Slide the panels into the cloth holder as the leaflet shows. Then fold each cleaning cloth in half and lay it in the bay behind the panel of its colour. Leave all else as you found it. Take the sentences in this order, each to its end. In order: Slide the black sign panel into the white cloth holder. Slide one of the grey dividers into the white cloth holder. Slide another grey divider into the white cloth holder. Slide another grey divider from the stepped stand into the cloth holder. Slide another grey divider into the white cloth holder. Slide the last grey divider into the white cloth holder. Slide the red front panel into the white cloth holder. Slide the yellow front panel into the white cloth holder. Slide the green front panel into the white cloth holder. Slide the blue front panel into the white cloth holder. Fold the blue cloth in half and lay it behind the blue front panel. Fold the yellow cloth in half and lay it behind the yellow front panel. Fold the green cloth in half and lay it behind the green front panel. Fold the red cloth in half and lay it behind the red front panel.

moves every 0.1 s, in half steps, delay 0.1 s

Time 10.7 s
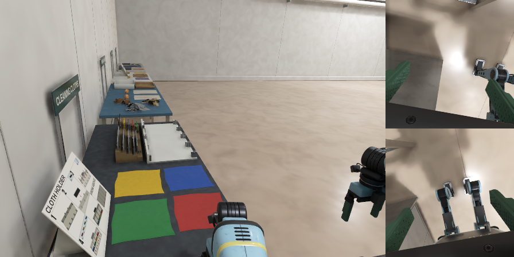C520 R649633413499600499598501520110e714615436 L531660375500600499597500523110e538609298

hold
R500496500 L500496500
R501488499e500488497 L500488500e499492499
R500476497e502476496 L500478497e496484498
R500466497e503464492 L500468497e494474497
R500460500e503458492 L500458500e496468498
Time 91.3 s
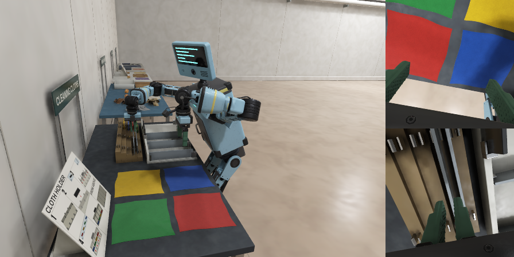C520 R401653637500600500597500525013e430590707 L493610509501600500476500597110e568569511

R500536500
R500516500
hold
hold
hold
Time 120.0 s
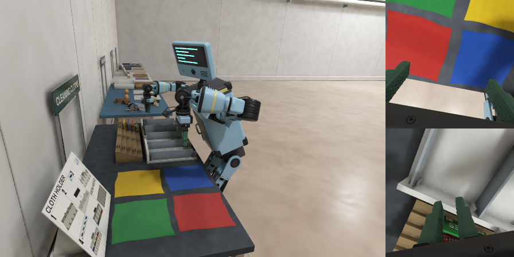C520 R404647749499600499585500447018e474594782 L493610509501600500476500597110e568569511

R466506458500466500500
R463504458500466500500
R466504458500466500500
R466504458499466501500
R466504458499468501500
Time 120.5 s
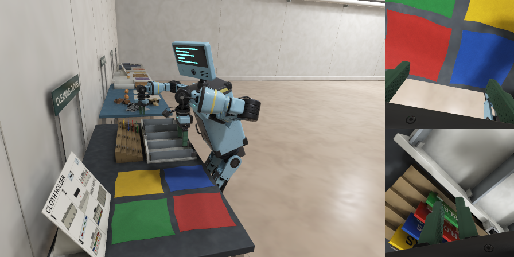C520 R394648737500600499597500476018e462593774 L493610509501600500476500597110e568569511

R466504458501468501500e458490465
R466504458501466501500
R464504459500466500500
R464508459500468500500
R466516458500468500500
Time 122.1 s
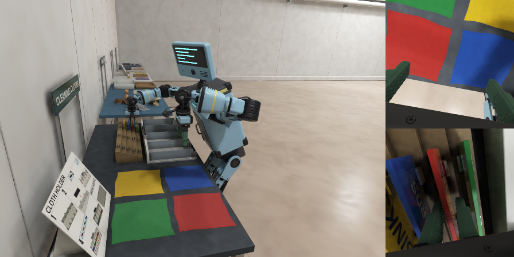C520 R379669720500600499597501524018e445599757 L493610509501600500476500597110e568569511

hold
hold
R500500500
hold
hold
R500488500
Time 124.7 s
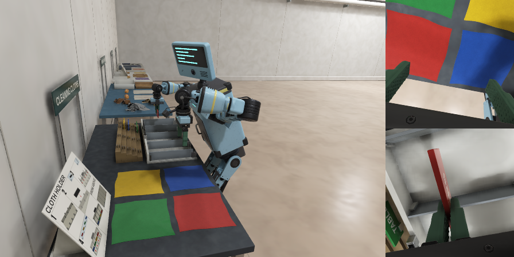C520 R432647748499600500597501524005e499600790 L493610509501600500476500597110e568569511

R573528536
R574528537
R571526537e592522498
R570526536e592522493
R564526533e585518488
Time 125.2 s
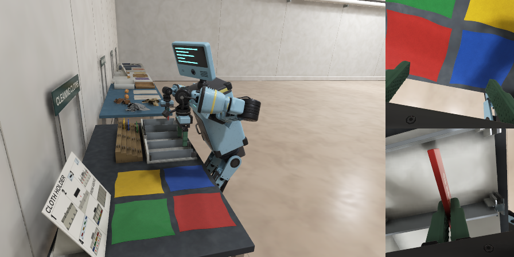C520 R452655758499600500597501525005e525606790 L493610509501600500476500597110e568569511

R547518524
R531512515
R514504509
hold
R500500500
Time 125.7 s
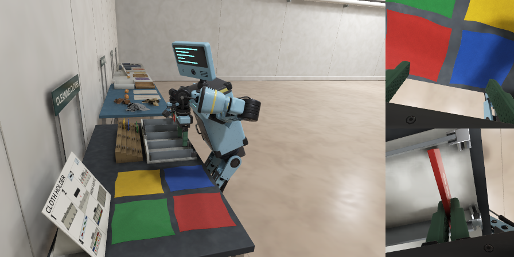C520 R461658763499600500597501525005e534607788 L493610509501600500476500597110e568569511

hold
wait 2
R504502502
R514506503
R527510505
R535514508
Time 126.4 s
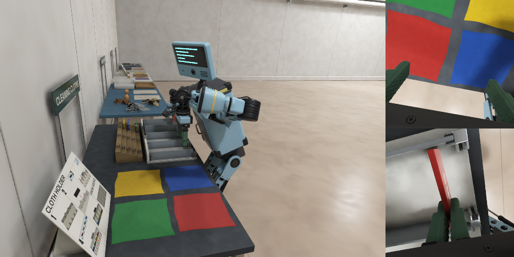C520 R463660763499600500597501524005e538607787 L492610509501600500476500597110e568569511

R539520510500498500500e547508483
R535522508
R521520505
R507516502
R500510500
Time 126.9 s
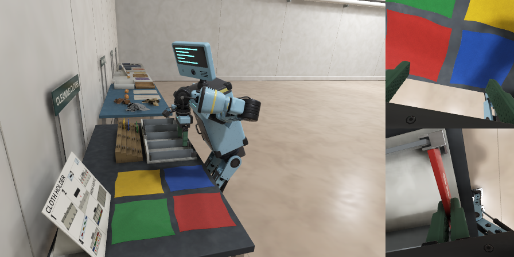C520 R471665765499600500597501525005e547608784 L493610509501600500476500597110e568569511

hold
R500500500
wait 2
R501504501500502500500
R503506500
R501506499
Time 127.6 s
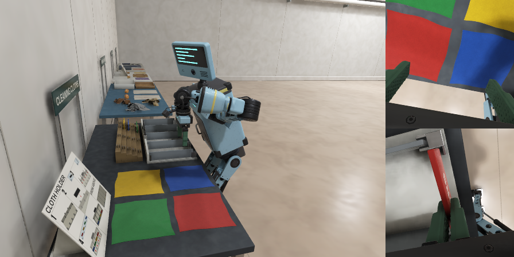C520 R472666765499600500597501524005e547607784 L493610509501600500476500597110e568569511

R500506500
R499506501
R500504500
R500502500
R500502500
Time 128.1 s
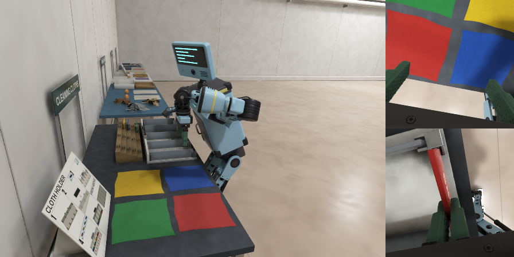C520 R472668765499600500597501524005e547607784 L493610509501600500476500597110e568569511

R500502500
R500504500
hold
R500504500
R500504500
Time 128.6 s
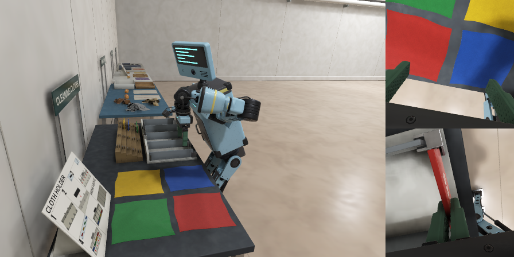C520 R471669765499600500597501525005e546607784 L493610509501600500476500597110e568569511

R500504500e501510499
R500506500e501510499
R500508500e503502500
R501510499
R500510500
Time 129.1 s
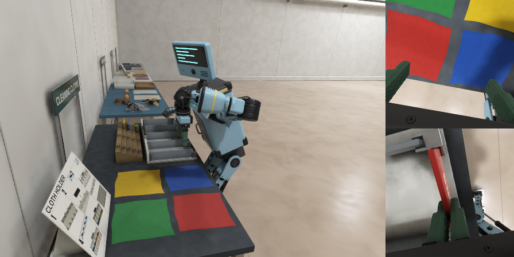C520 R472671765499600500597501524005e546609784 L493610509501600500476500597110e568569511

R500510500
R500510500
R500510500
R500510500
R500510500
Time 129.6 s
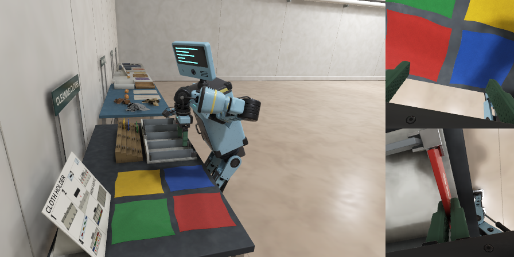C520 R471674765499600500597501524005e546608784 L493610509501600500476500597110e568569511

R500510500
R500510500
R500510500
R500510500
R500510500e501508499
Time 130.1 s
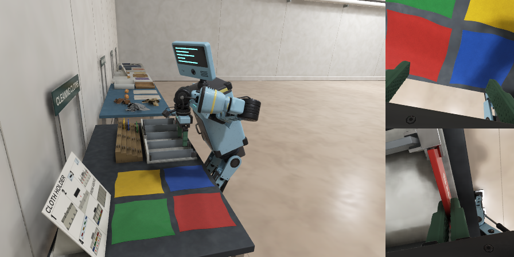C520 R471676765499600500597501524005e545608784 L493610509501600500476500597110e568569511

R500508500
R500504500
R500502500
R500504500
R500504500
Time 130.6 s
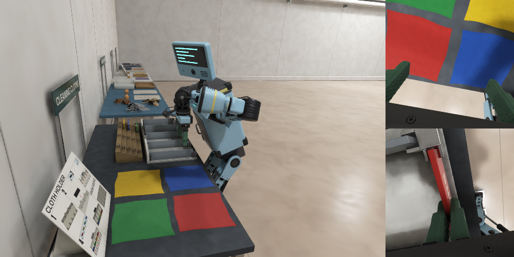C520 R471678765499600500597501524005e545609784 L493610509501600500476500597110e568569511

R500500500
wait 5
R500500500500500500513
hold
hold
hold
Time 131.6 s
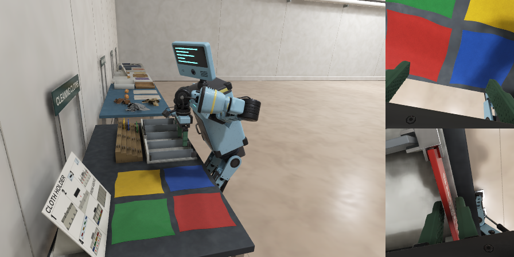C520 R471678765499600500597501524018e545609784 L493610509501600500476500597110e568569511

R500488500
R500474500
R500454500
R499436499e507496499
R490426496e496496504
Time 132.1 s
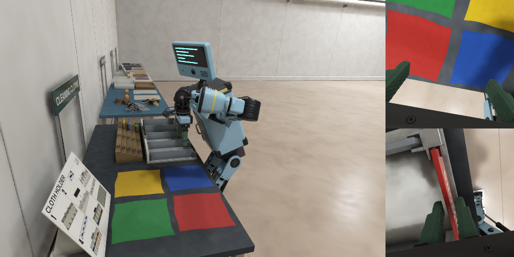C520 R471670765499600500597501524018e546608784 L493610509501600500476500597110e568569511

R479428490e476492512
R459442481e449492521
R444458473e424494525
R434472469e413492525
R430480467e406486520
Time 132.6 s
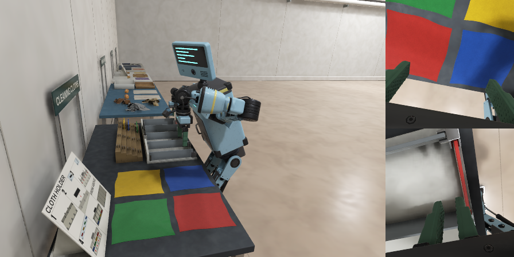C520 R462654760499600500597501525018e531606789 L493610509501600500476500597110e568569511

R429482466e402486513
R429482466e405486507
R430484464
R429480466501500501500
R430482467
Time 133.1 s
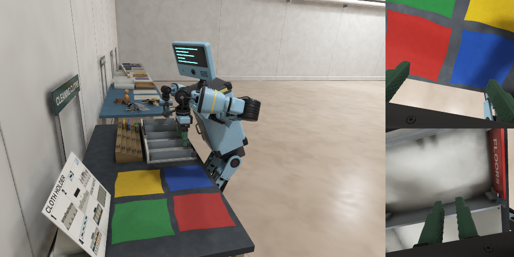C520 R442649751499600500597501524018e505601791 L493610509501600500476500597110e568569511

R430482467
R429484466
R429486466
R429486466
R429488466
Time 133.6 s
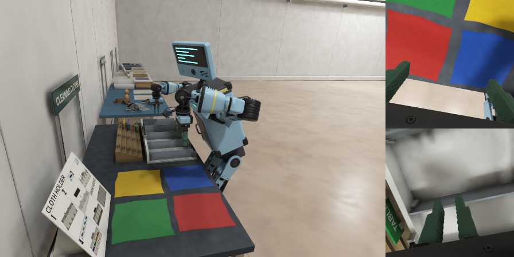C520 R422645742500600500597500524018e483596786 L493610509501600500476500597110e568569511

R429492466
R429494466
R427496467e435482460
R427498467e436480456
R427500467
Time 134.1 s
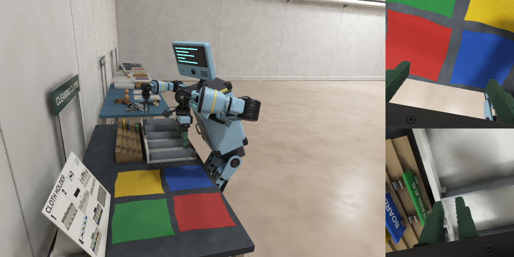C520 R401643732500600500597500524018e464591775 L493610509501600500476500597110e568569511

R427502467
R427504467
R427504467
R426504466
R426504466
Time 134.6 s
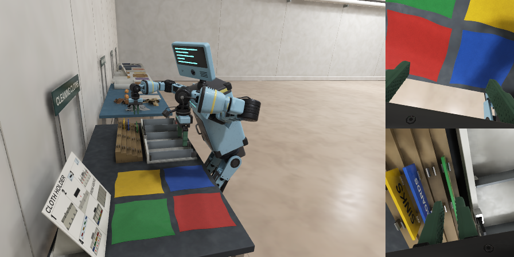C520 R382643724500600500597500524018e448590760 L493610509501600500476500597110e568569511

R427508467
R430512470
R443534474
R458554482
R479570492
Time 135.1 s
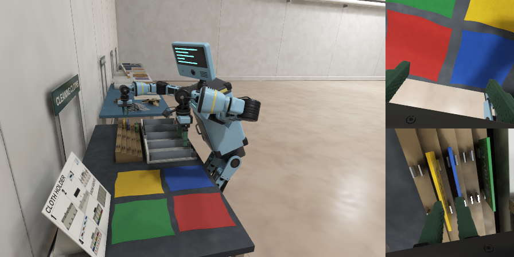C520 R365649716500600500597500524018e437594741 L493610509501600500476500597110e568569511

R493570498
R500554500
R500534500
R500516500
hold
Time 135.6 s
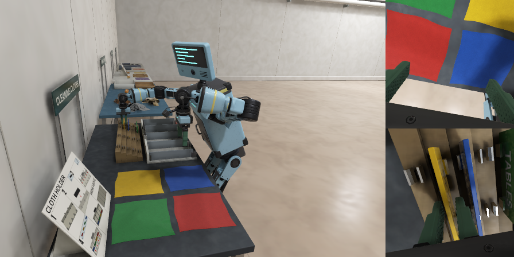C520 R363663715499600500597501524018e436600739 L493610509501600500476500597110e568569511

hold
hold
R501500501500500500482
hold
hold
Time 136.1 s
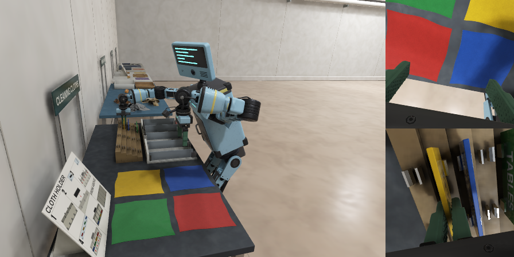C520 R363663715499600500597501524005e436600739 L493610509501600500476500597110e568569511

hold
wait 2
R500488500
R500472500e501480499
R500448500
R501432499
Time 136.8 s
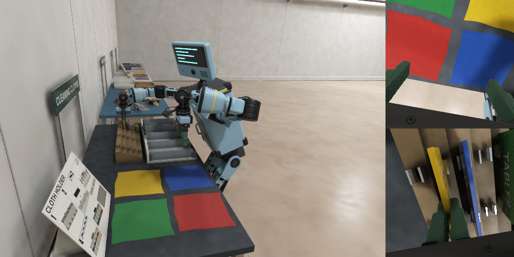C520 R363655715499600500597501525005e436596739 L493610509501600500476500597110e568569511

R510426499
R520424501
R545446501
R569472500
R582488499
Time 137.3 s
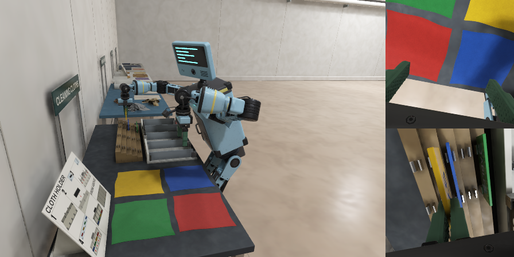C520 R375641715498600500597501525005e442589750 L493610509501600500476500597110e568569511

R584496498
R582502499
R576500499
R558500500e530494535
R535500500e519492520
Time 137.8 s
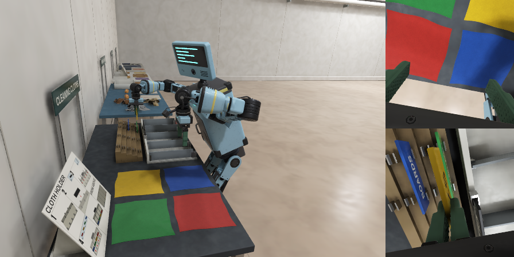C520 R393641715498600500597502525005e452589764 L493610509501600500476500597110e568569511

R516502499e508498509
R504502499e504502504
hold
hold
B499500500
R500500500 B492496500
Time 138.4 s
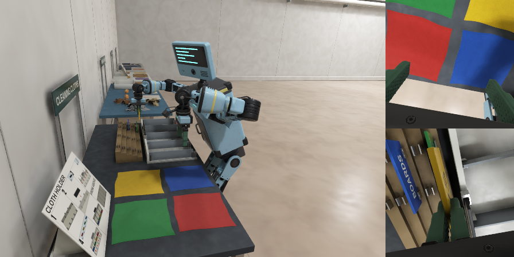C520 R395641714499600500597501525005e453589765 L493610509501600500476500597110e568569511

B479489500
B465482500
B456477500
B454476500
B457478500
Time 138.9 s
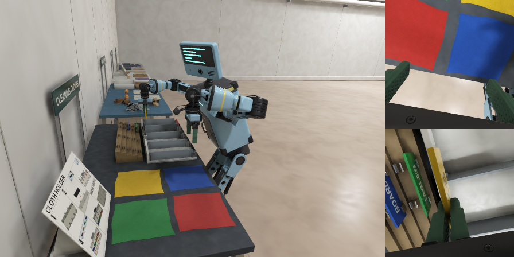C520 R411641729499600500597501525005e469589779 L509609523501600500476500597110e584569525

B467483500
B480490500
hold
hold
hold
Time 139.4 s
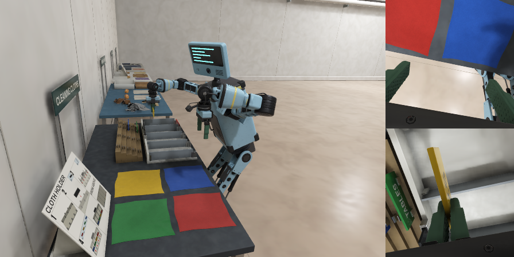C520 R419641736499600500597501525005e477589786 L517610530501600500476500597110e592569532

hold
hold
hold
hold
hold
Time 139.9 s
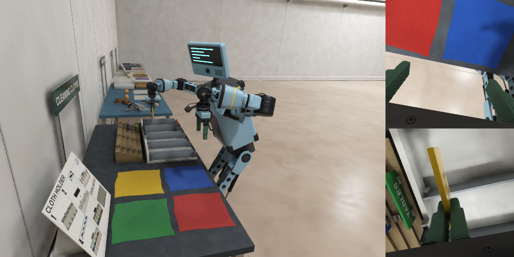C520 R418641735499600500597501525005e477589786 L516610530501600500476500597110e592569532

B497500500
B487500500
B473500500
B465500500
B470500500
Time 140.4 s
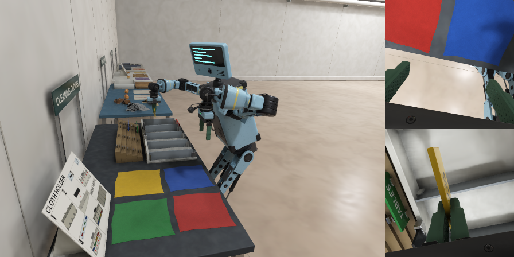C520 R428641738499600500597501525005e486589788 L526610532501600500476500597110e601569534

B485500500
hold
hold
hold
hold
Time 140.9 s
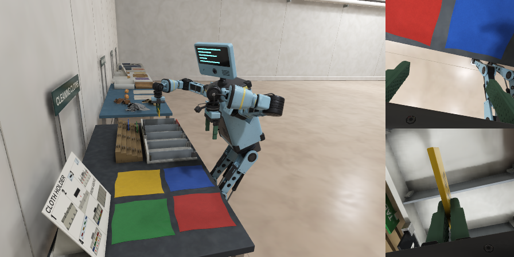C520 R431641738500600500597500525005e490589789 L528610533501600500476500597110e605569535

hold
hold
hold
hold
hold
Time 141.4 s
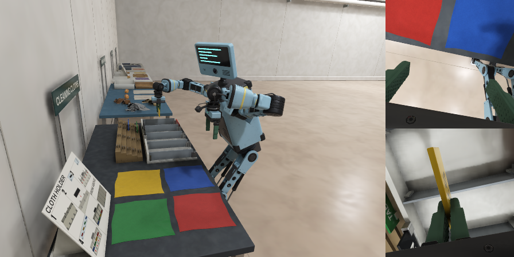C520 R431641739499600500597501525005e490589789 L529610533501600500476500597110e605569535

R510504493
R520510486
R535518475
R548524466
R555530459
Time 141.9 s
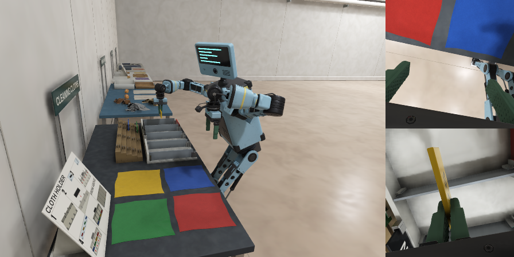C520 R439645733499600500597501524005e491590790 L529610533501600500476500597110e605569535

R559530458
R559530458
R558530459
R558530459
R553528460e490502490
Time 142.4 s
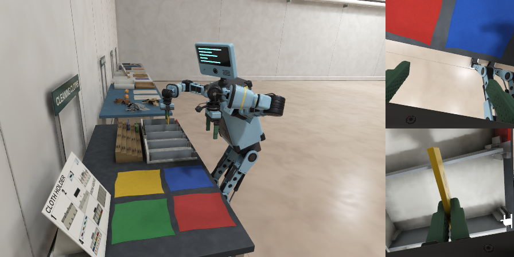C520 R454653722499600500597501524005e490593790 L529610533501600500476500597110e605569535

R539522471
R525512482
R512506492
hold
hold
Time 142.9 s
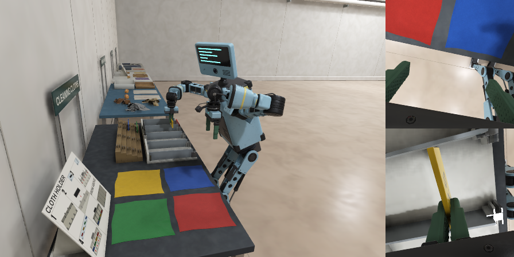C520 R460656717499600500597501524005e489593788 L529610533501600500476500597110e605569535

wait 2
R507500502
R514502503
R522506506
R531510509
R538510511
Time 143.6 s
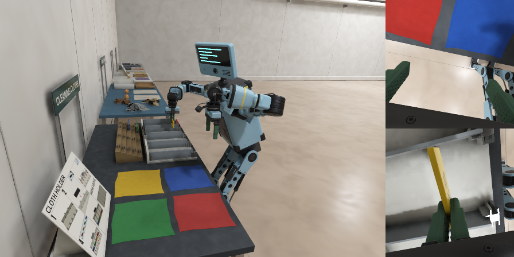C520 R465658718499600500597501524005e491594791 L529610533501600500476500597110e605569535

R539510510
R539512510
R541512508500498500500
R541510511
R539510510
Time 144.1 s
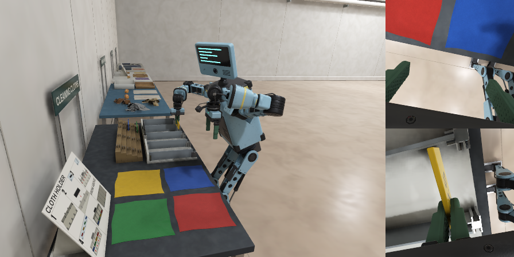C520 R476661721499600500597501525005e495596795 L529610533501600500476500597110e605569535

R537514509
R530518508
R518518505
R507514502
R500508500
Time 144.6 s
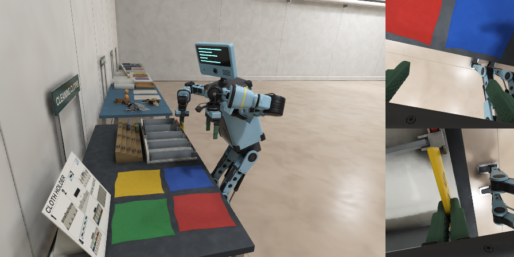C520 R483665723499600500597501525005e498598797 L529610533501600500476500597110e605569535

hold
hold
hold
R500500500e499492499
R500504500500502500500
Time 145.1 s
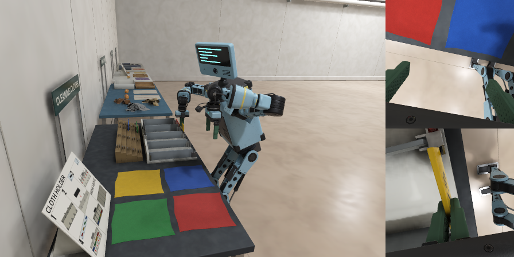C520 R482666723499600500597501525005e498597797 L529610533501600500476500597110e605569535

R500506500
R500506500
R500506500
hold
R500504500
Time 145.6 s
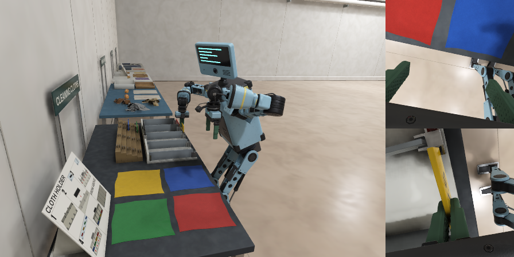C520 R482667722499600500597501524005e497598797 L529610533501600500476500597110e605569535

hold
R500502500
R500502500
R500504500
R500504500
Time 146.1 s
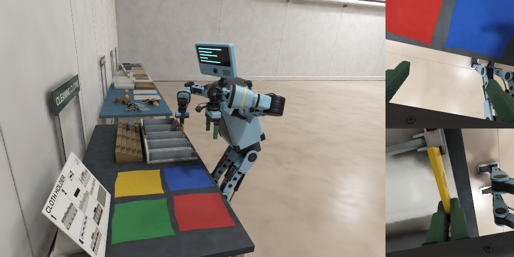C520 R482668722499600500597501524005e497598797 L529610533501600500476500597110e605569535

R500504500
R500504500
R501506499
R501506499
R500508500
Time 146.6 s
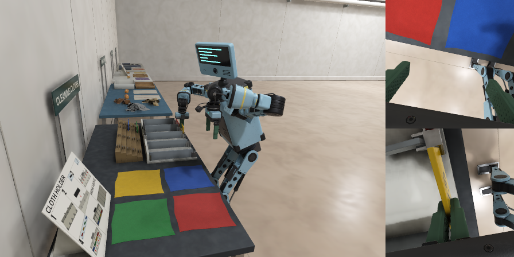C520 R482669722499600500597501524005e497599796 L529610533501600500476500597110e605569535

R500510500
R500510500
R500510500
R500510500
R500510500
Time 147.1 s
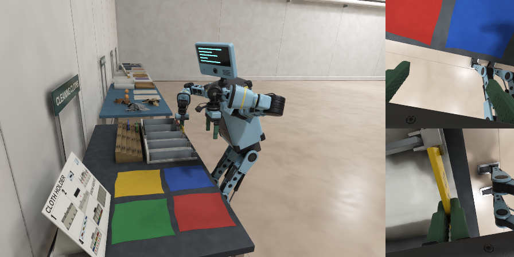C520 R482672722499600500597501524005e497600796 L529610533501600500476500597110e605569535

R500510500
R500510500
R500512500
R500512500
R500510500
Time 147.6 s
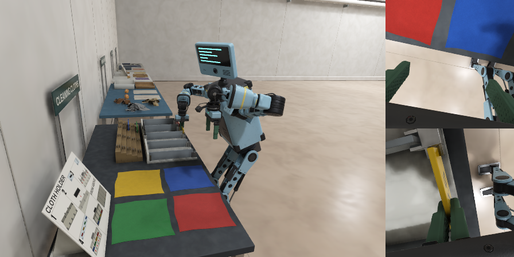C520 R482675722499600500597501524005e496601796 L529610533501600500476500597110e605569535

R500508500
R500508500
R500506500
R500504500
R500504500
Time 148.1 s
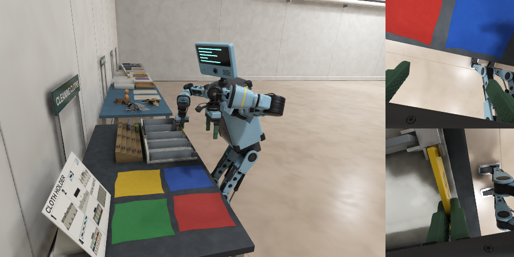C520 R482677722499600500597501524005e496602795 L529610533501600500476500597110e605569535

R500504500
hold
R500502500
R500500500
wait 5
R500500500500500500513
hold
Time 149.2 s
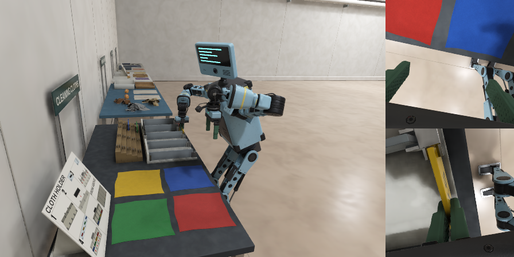C520 R482678722499600500597501524005e496602795 L529610533501600500476500597110e605569535

hold
hold
hold
hold
R500488500
R500470500
